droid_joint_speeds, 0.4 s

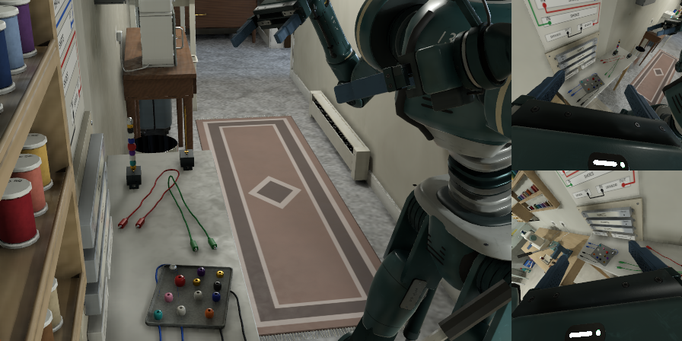R joints -16 45 67 141 -73 84 4, 310 -321 413, 73 55 -40, 50 -83 -24, 110. L joints 23 64 26 132 -64 79 -11, 338 227 486, 46 -77 -43, -88 -48 -9, 110. Torso joints 467. Base. Camera 701 879 719, -28 -86 -43, -95 30 2

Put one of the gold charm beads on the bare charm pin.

[-0.03, 0.08, -0.92, 0.00, -0.58, -0.42, -0.32, 0.00, 0.00, 0.00, 0.00, 0.00, 0.00, 0.00, 0.00, 0.00, 0.000, 0.000, 0.000, 0.000]
